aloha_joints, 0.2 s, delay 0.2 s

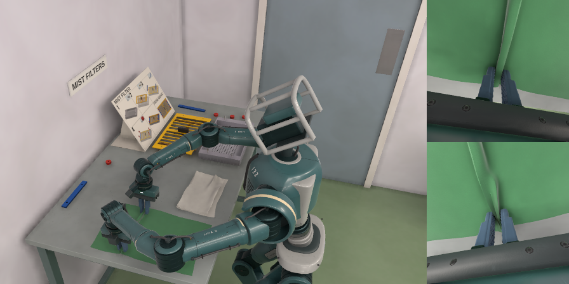R joints 90 -4 -104 49 -77 74 -37, 556 58 14, 1 12 -99, 100 -3 1, 12. L joints 87 42 -96 74 -84 78 -61, 554 259 15, 0 -11 -99, -100 3 0, 13. Torso joints 363. Base. Camera -14 1104 1171, 22 -79 -57, -96 -28 2
[1.522, 0.735, -1.681, 1.288, -1.464, 1.368, -1.060, 0.12, 1.564, -0.072, -1.809, 0.852, -1.352, 1.292, -0.646, 0.11, 0.363, 0.000, 0.000, 0.000]

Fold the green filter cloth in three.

[1.518, 0.743, -1.683, 1.299, -1.464, 1.367, -1.057, 0.06, 1.561, -0.067, -1.813, 0.867, -1.356, 1.284, -0.636, 0.07, 0.363, 0.000, 0.000, 0.000]
